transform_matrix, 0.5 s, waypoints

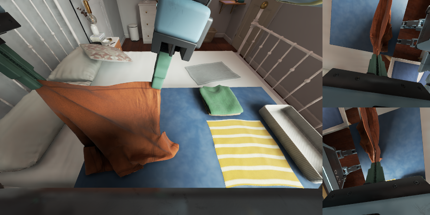R 386 8 1098, -4 25 -97, 100 0 -4, 3. L 385 251 1097, -4 -25 -97, -100 -1 4, 3. Base. Head 0 52. Camera 212 0 1231, 62 0 -78, 0 -100 0
right matrix: 0.008 0.999 -0.039 0.386 0.969 0.002 0.246 0.008 0.246 -0.040 -0.968 1.098; gripper: 0.003
left matrix: 0.017 -0.999 -0.040 0.385 -0.969 -0.007 -0.246 0.251 0.245 0.043 -0.969 1.097; gripper: 0.003
base: 0.000 0.000 0.000
head: 0.000 0.899

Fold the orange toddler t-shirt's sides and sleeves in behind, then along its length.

right matrix: 0.009 0.999 -0.048 0.415 0.971 0.002 0.237 0.006 0.237 -0.049 -0.970 1.090
left matrix: 0.019 -0.999 -0.049 0.414 -0.971 -0.007 -0.237 0.250 0.237 0.052 -0.970 1.090; gripper: 0.004
